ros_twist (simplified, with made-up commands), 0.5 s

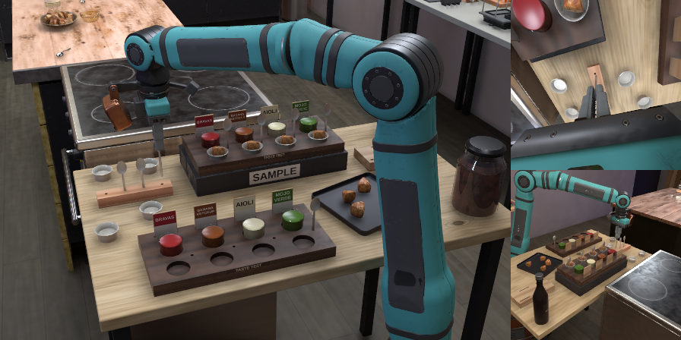R 624 329 945, 0 0 -100, -99 14 0, 4. Camera -599 651 1587, 79 -36 -50, -42 -91 0

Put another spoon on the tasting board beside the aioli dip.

twist: {linear: {x: -0.171, y: -0.080, z: 0.079}, angular: {x: -0.01, y: 0.00, z: 0.02}}
gripper: {position: 0.005}
